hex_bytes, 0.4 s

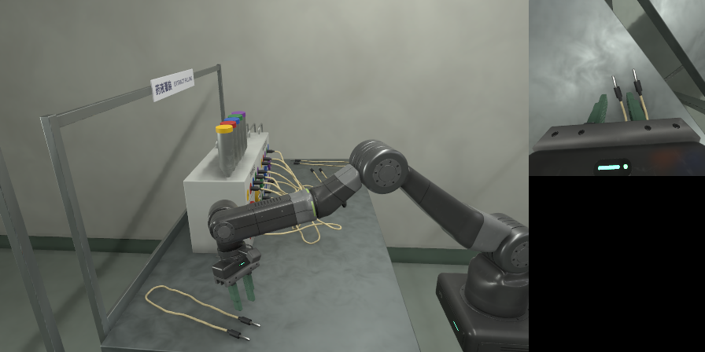R -79 616 745, 16 98 -14, -67 0 -74, 35. Base. Camera 686, -2 36 93, 100 5 0

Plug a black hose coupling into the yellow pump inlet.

7D47FA8807FF98081BAF8800800800
